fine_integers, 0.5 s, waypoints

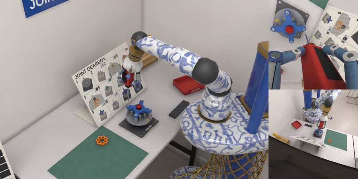R 452 -150 265, 16 -24 -96, 55 -78 29, 41, tips 0 -27 146, 27 15 146, -24 14 146. Base. Camera 662 1025 1148, -16 -77 -62, -98 20 0
45183,-14961,26452,27233,8674,1188,4112,0,-2696,14567,2660,1524,14630,-2434,1397,14572,0,0,0

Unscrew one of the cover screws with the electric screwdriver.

45393,-14190,25823,27283,8710,1214,2631,0,479,12810,-1465,-674,11729,1449,-565,11871,-3,3,-1
